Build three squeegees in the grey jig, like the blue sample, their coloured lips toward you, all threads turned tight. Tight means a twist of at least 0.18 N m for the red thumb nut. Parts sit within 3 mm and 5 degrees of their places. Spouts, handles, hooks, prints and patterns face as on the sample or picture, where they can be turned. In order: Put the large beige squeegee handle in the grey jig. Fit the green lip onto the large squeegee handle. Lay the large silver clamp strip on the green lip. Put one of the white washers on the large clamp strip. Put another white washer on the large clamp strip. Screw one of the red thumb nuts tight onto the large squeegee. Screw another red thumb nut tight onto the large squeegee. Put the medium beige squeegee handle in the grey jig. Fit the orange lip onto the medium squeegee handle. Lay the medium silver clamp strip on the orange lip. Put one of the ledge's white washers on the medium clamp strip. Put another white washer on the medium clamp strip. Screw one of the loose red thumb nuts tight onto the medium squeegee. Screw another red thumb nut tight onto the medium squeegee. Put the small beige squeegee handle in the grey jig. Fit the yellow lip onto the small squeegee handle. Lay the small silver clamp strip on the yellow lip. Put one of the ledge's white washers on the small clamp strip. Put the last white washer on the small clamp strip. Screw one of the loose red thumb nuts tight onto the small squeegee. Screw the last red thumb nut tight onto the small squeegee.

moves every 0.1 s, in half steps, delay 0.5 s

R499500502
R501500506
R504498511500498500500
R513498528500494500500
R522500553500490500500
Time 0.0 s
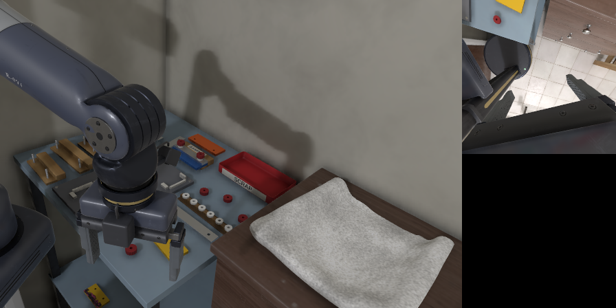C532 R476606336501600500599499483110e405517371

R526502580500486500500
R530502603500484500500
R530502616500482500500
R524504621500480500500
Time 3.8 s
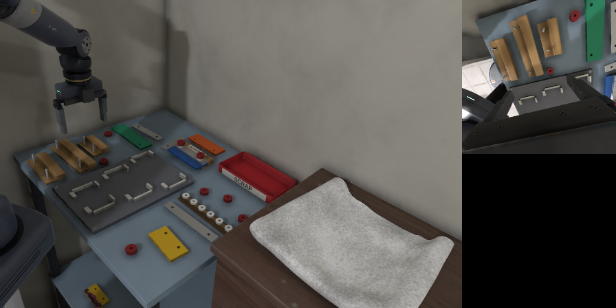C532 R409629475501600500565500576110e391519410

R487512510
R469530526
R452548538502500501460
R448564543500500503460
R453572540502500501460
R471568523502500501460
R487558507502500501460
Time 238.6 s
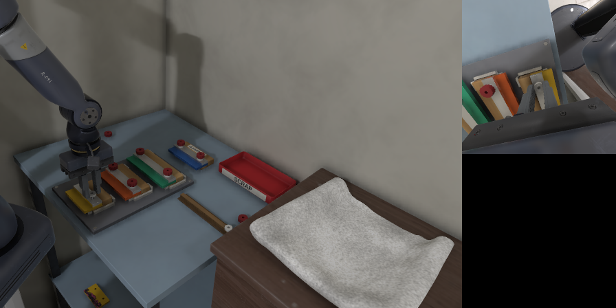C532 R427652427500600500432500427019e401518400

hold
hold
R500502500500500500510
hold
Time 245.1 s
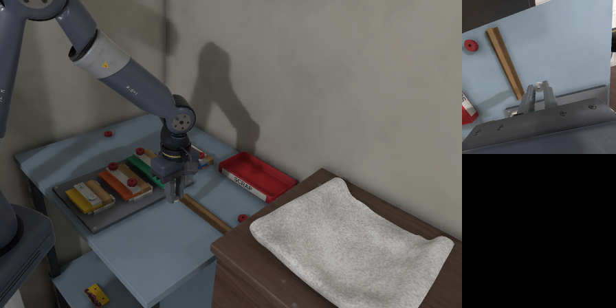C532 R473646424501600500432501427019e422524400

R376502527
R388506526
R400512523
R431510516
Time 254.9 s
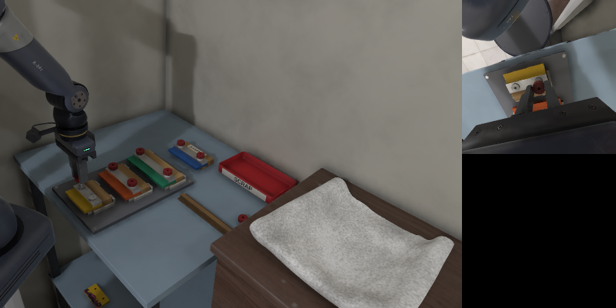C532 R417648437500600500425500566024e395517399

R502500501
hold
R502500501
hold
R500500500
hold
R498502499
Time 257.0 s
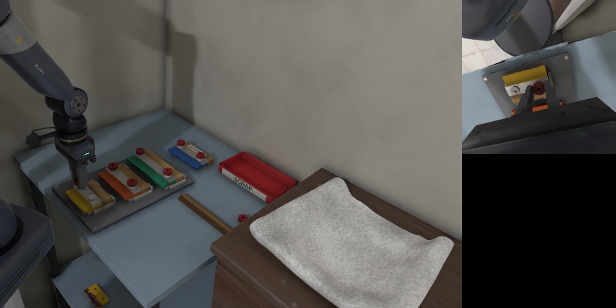C532 R417651437500600501431500572025e396517402

R502502501500612500500
R502502501500612500500
R502502501500612500500
R502502501501610498500
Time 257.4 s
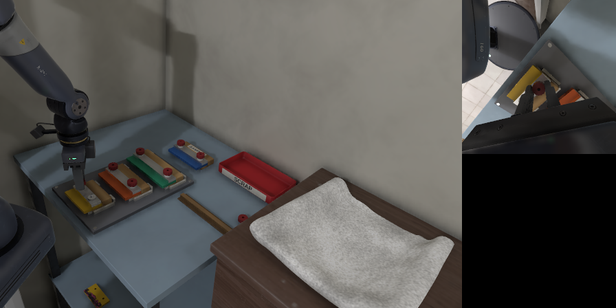C532 R417652437500600500494500600024e397518404

R502502501501612498500
R502502501500612500500
R502502501500614500500
R503502500500612500500
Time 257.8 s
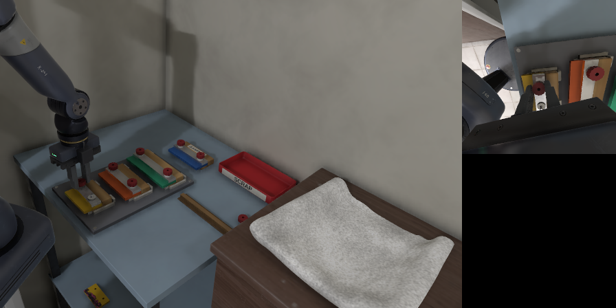C532 R417652437500600500570500571024e397518404

R503502500500612500500
R503502500500612500500
R503502500500610500500
R503502500500612500500
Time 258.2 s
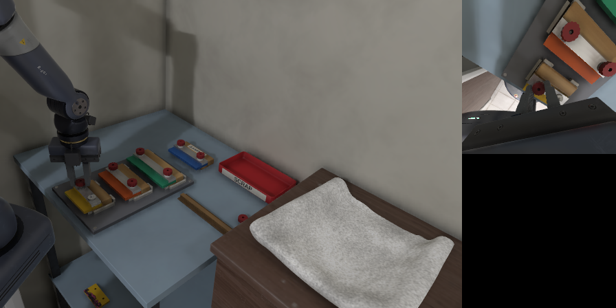C532 R417652437500600500600500496024e397518404

R501502498500612500500
R501502498500612500500
R501502498498614499500
R501502498498614499500
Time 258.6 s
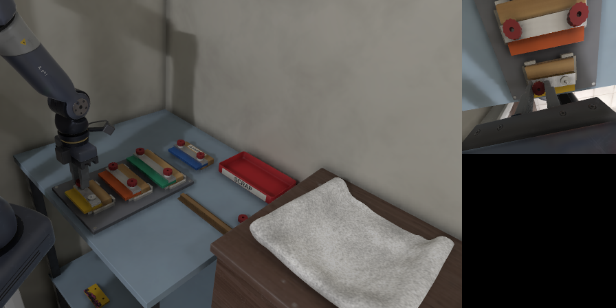C532 R417652437500600500564500424024e398518404

R501502498500612500500
R501502498500610500500
R500502500500612500500
R500502500498612499500
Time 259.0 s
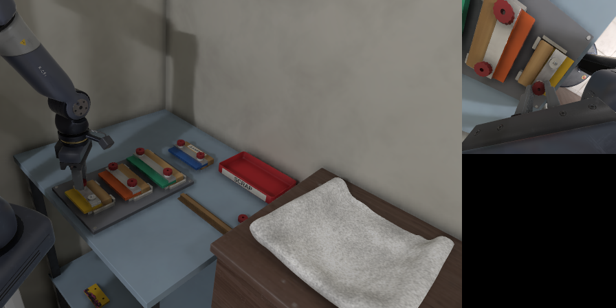C532 R417652437499600501487501401024e398518404

R498502499498614499500
R498502499500602500500
R498502499500586500500
R498502499500556500500
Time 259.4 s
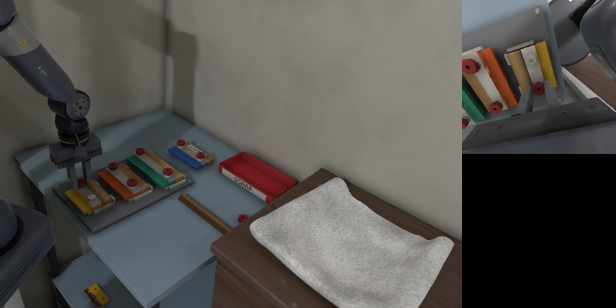C532 R417652437500600501418500443024e398518404

R500502500500528500500
hold
hold
R500502500500498500510
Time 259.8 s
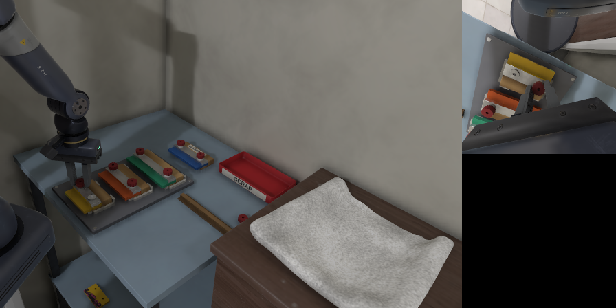C532 R417652437500600501402500518024e397518404

R500502500500498500509
hold
hold
R501498498500494500500
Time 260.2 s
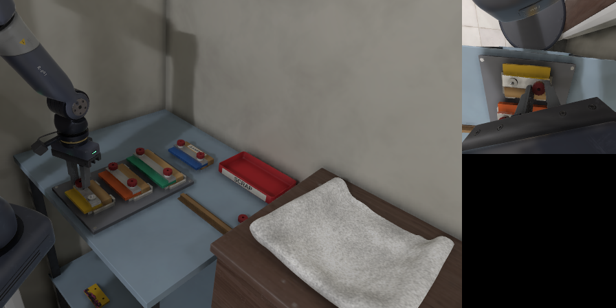C532 R417652437500600500407500536024e397518404

R501498498500456500500
R500500500502414501500
R500500500502390501500
R501500498500386500500
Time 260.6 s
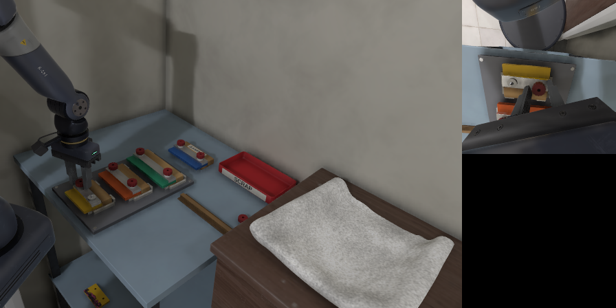C532 R417652437500600500407500536033e397518404

R500500497500380500500
R498500499500380500500
R500498500500382500500
R500498500500380500500
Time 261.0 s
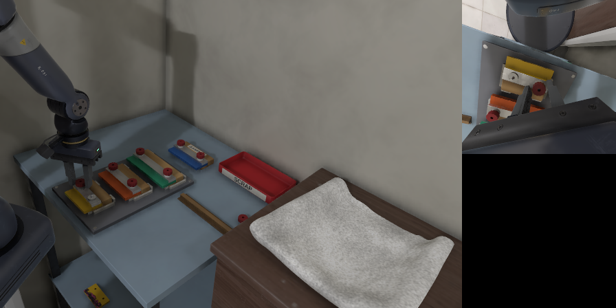C532 R417652437500600501400500494033e398518404

R500500500502382501500
R500500500502382501500
R501500498500380500500
R501500498500380500500
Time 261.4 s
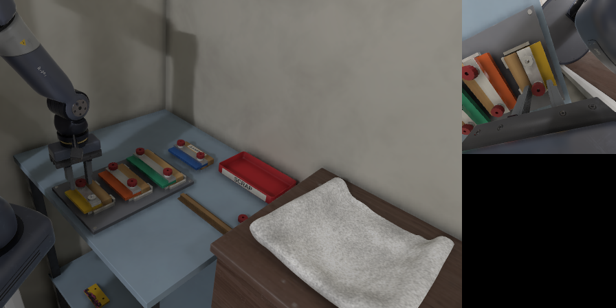C532 R417652437500600500442500419033e397518404

R498500499500382500500
R500500500500382500500
R500500500500384500500
R501500498500382500500
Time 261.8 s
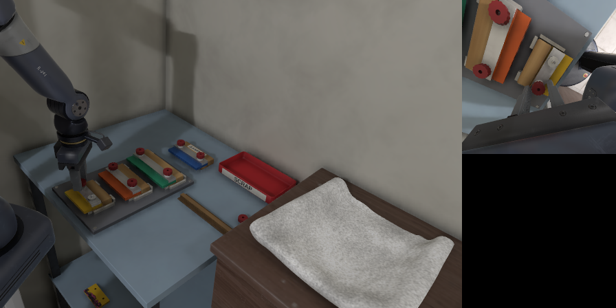C532 R417652437500600501526501404033e397518404

R501500498500380500500
R500500500500382500500
R500500500500380500500
R500498500500380500500
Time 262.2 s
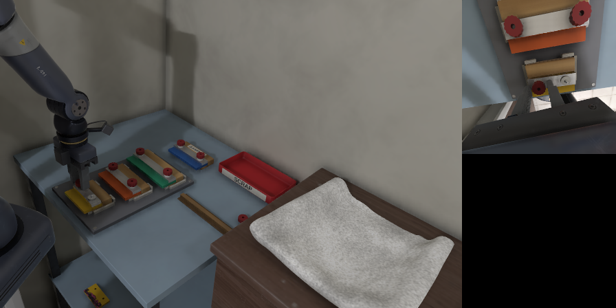C532 R417652437500600500591500459033e397518404

R500498500500384500500
R500500500502398501467
R501500498502436501500
R501500498500476500500
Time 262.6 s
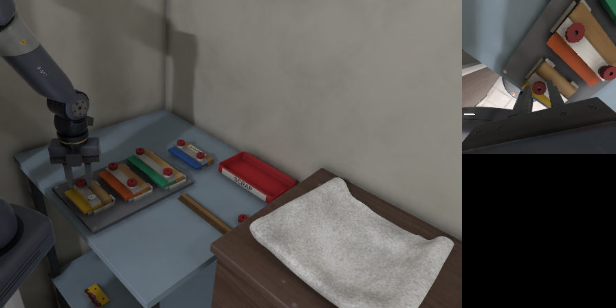C532 R417652437500600500590500544033e397518404

hold
R500500500500506500500
R500500500500536500500
R500500500500570500500
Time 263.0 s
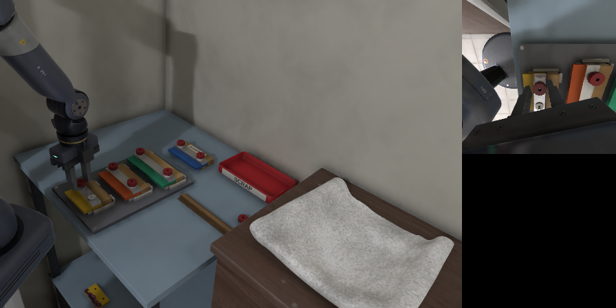C532 R417652437500600501532500595027e397518404

R500500500500598500500
R500500500500610500500
R500500500500618500500
R498500499500618500500
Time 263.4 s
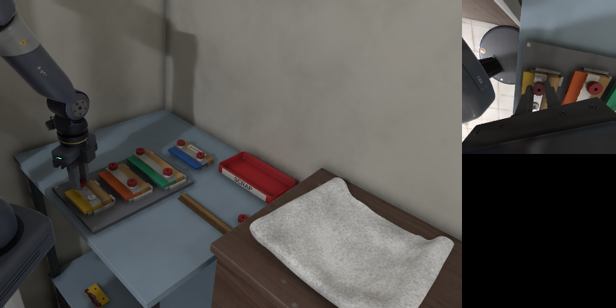C532 R417652437500600500532500595024e397518404

R498500499500620500500
R500500497499620502500
R500500497499618502500
R500500497499618502500
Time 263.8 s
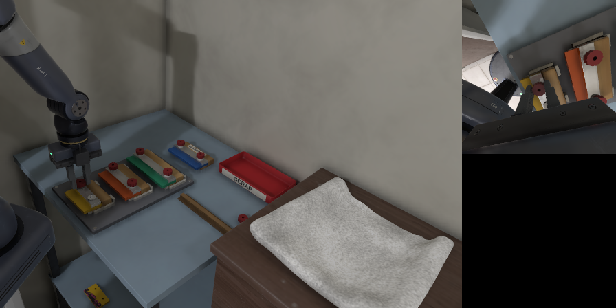C532 R417652437500600501587500549024e397518404

R498498499499622502500
R498498499499622502500
R498500499500620500500
R498500499500618500500
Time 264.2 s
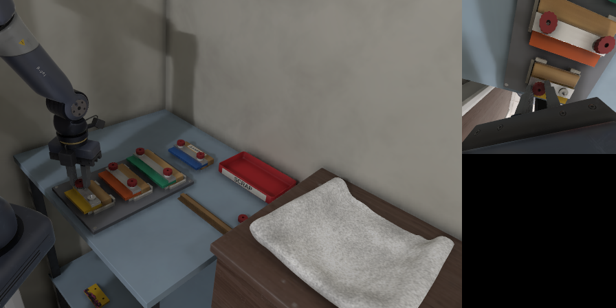C532 R417652437500600501593500463024e397518404

R498498499499618502500
R498498499499618502500
R498498499500620500500
R498498499500620500500
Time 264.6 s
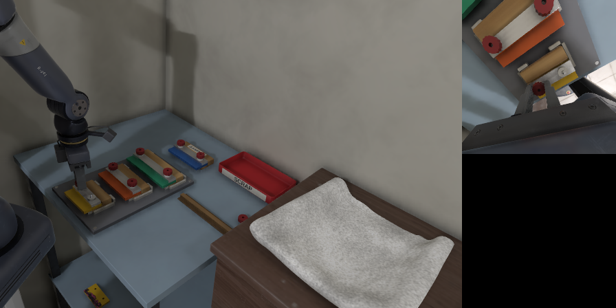C532 R417652437500600501529501404024e397518404

R500498500500618500500
R500498500500616500500
R500498500500606500500
R500498500500588500500
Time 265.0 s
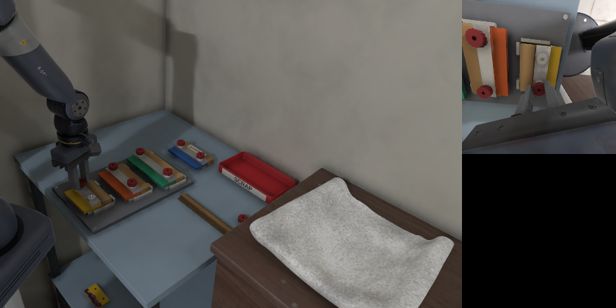C532 R417652437500600500444500417024e397518404

R500498500500554500500
hold
hold
hold
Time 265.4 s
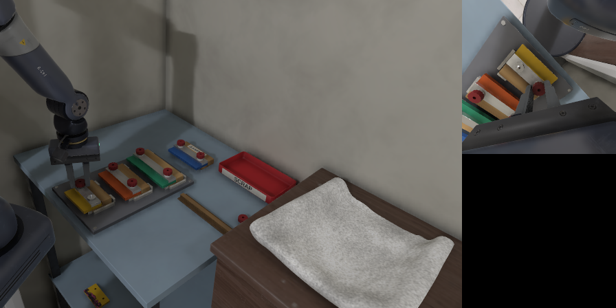C532 R417652437500600500401500488024e397518404

hold
hold
hold
hold
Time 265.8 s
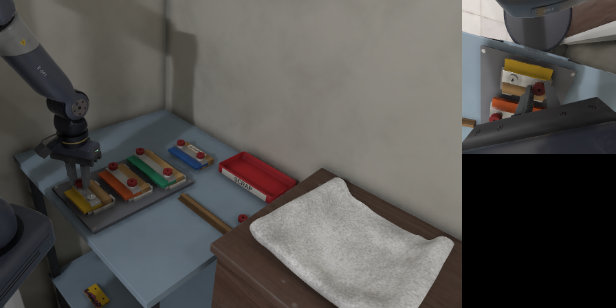C532 R417652437500600500402500520024e397518404

R500498500500500500510
R500498500500500500509
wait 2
R500500497502476501500
R500500497502434501500
R500500500500402500500
R500500500500386500500
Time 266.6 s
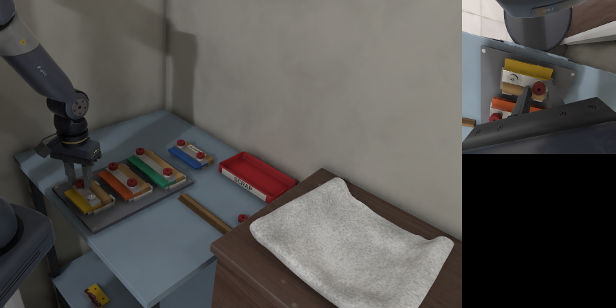C532 R417652437500600500402500520033e397518404

R500500500500380500500
R501500498500382500500
R501500498500380500500
R500500500500380500500
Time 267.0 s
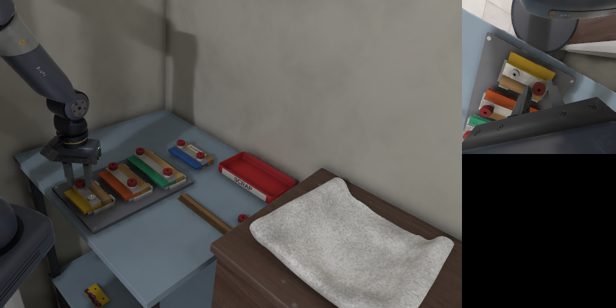C532 R417652437500600500402500479033e397518404

R500500500500378500500
R500500500500380500500
R501500498502382501500
R501498498500382500500
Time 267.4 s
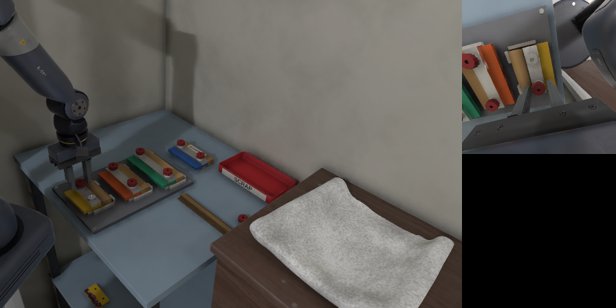C532 R417652437500600500454500411033e397518404

R500498500500380500500
R500500500500380500500
R500500500500382500500
R500500500500382500500
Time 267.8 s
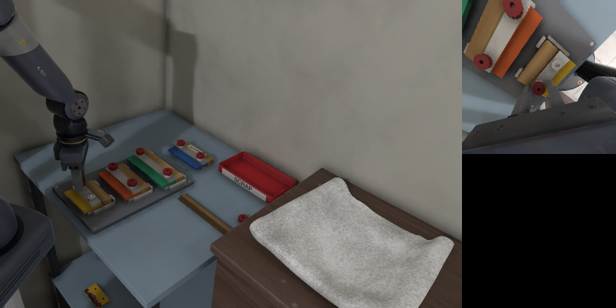C532 R417652437500600501541501409033e397518404

R500500500500380500500
R501500498500380500500
R501500498500384500500
R500500500500380500500
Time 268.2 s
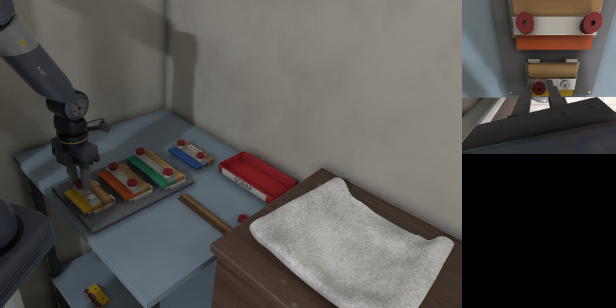C532 R417652437500600501597500474033e397518404

R500498500500384500500
R500498500500390500500
R501500498500414500467
R501500498500460500500
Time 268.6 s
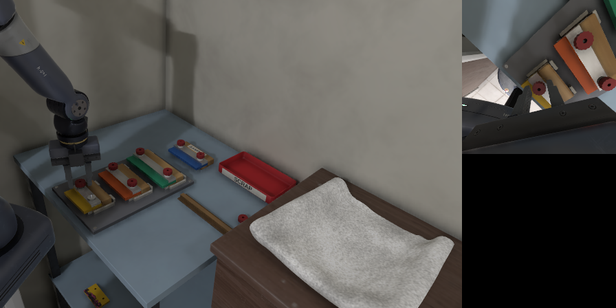C532 R417652437500600501581500559033e397518404

R500500500500490500500
hold
hold
hold
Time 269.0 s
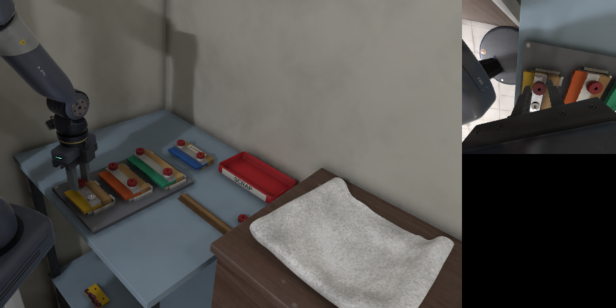C532 R417652437500600500516500599031e397518404

R498500499500520500500
R498500499500554500500
R498500499500584500500
R500500500500604500500
R500500500500616500500
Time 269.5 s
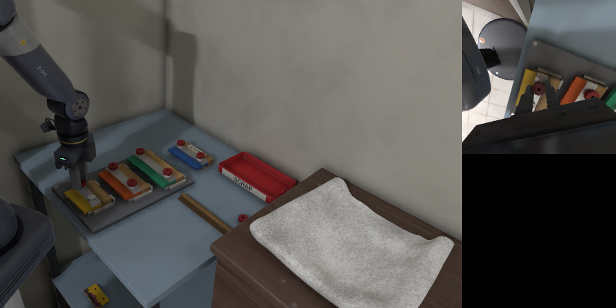C532 R417652437500600500512500599025e397518404

R500500500500620500500
R500500500500618500500
R501500498500620500500
R501500498500618500500
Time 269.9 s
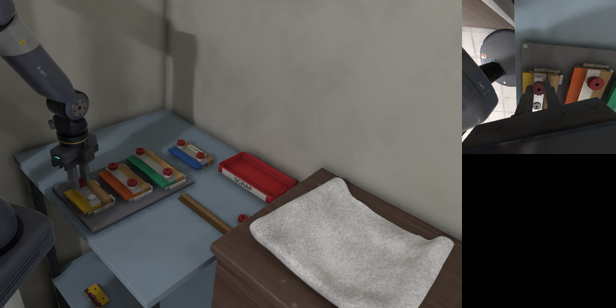C532 R417652437500600501554500584025e397518404

R498498499500620500500
R498498499500618500500
R501500498500620500500
R501500498499620502500
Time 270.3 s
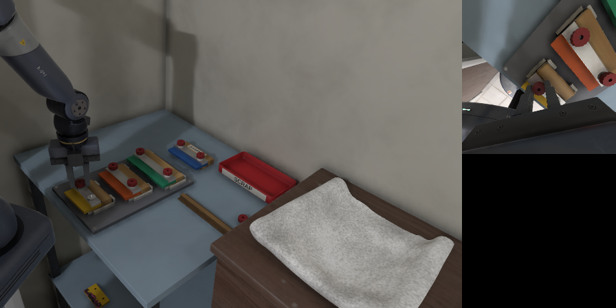C532 R417652437500600501599500512025e397518404

R500498500499620502500
R498498499498620499500
R498498499498618499500
R500498497500620500500
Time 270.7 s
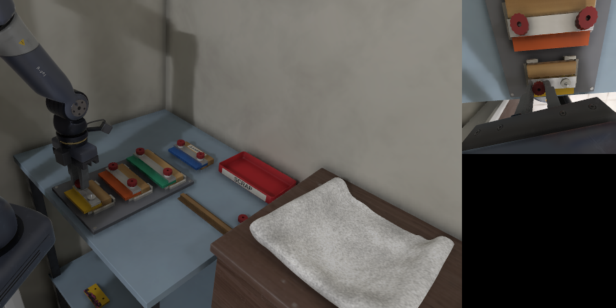C532 R417652437500600501572501430025e397518404

R500498497500620500500
R500500497500620500500
R498500499499618502500
R498498499499614502500
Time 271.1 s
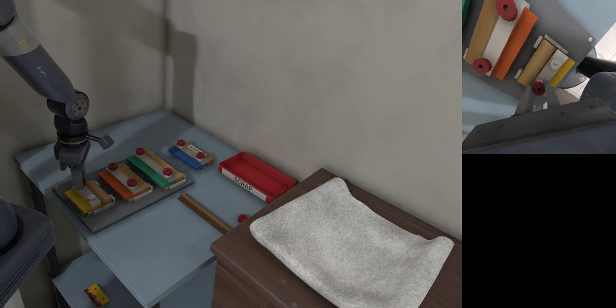C532 R417652437500600500491500400025e397518404

R500498497500598500500
R500498497500570500500
R500498497499534502500
hold
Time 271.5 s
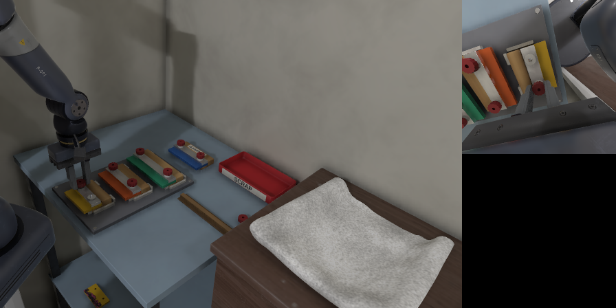C532 R417652437500600501417501444025e397518404

R498500499
hold
R498500499500500500510
R498500499500500500509
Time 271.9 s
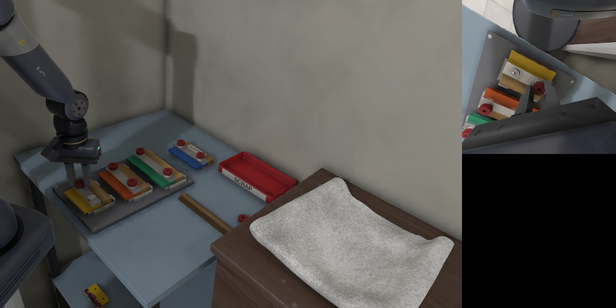C532 R417652437500600501400500503025e397518404

hold
hold
R500498500500476500500
R501498498500432500500
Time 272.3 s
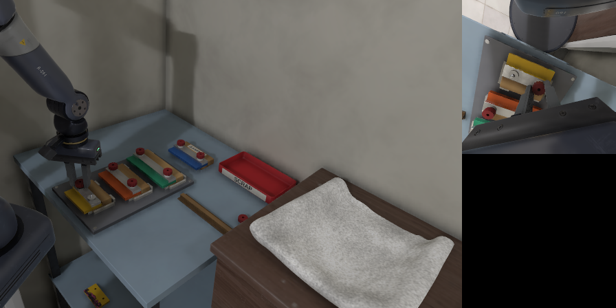C532 R417652437500600501400500505025e397518404

R501500498500400500500
R500500500500386500500
R500500500500382500500
R500500500500382500500
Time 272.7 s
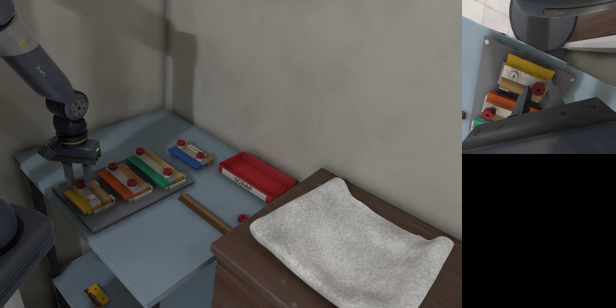C532 R416652437500600500400500503034e397518404

R500500500500382500500
R500500500500380500500
R501500498499380502500
R501500498499380502500
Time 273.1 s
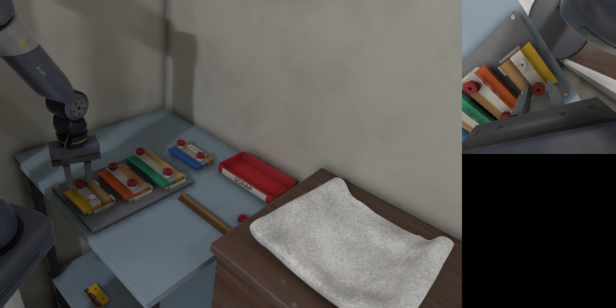C532 R416652437500600500424501435034e397518404

R500500500500382500500
R500500500500380500500
R500500500500382500500
R502500501502382501500
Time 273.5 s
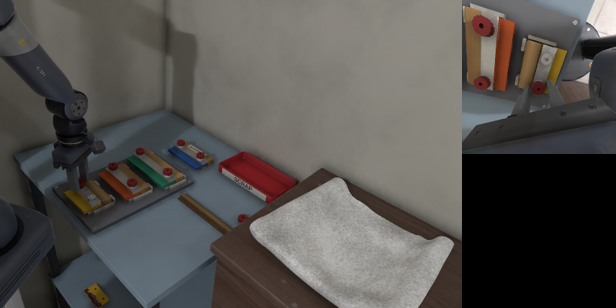C532 R416652437500600501503501400034e397518404

R501500498500382500500
R501498498500382500500
R500498500500382500500
R500500500500384500500
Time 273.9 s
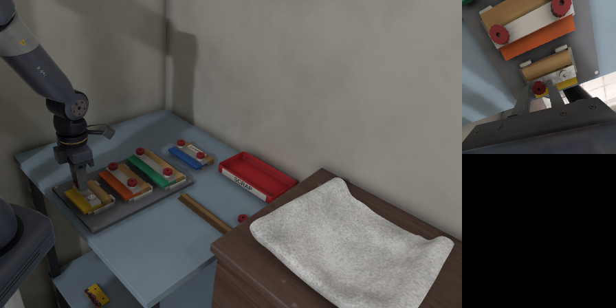C532 R416652437500600500580500440034e397518404

R500500500500382500500
R500500500500380500500
R501500498500382500500
R501500498500390500500
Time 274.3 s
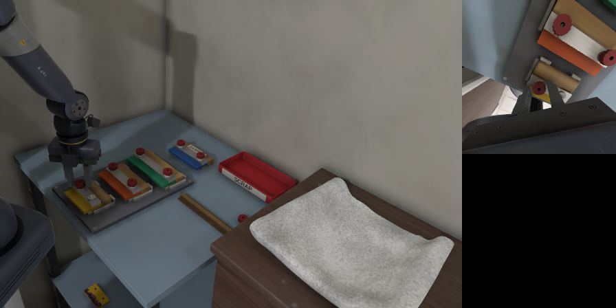C532 R417652437500600500597500524034e397518404

R500500500502416501466
R500498500502460501500
R501498498500490500500
hold
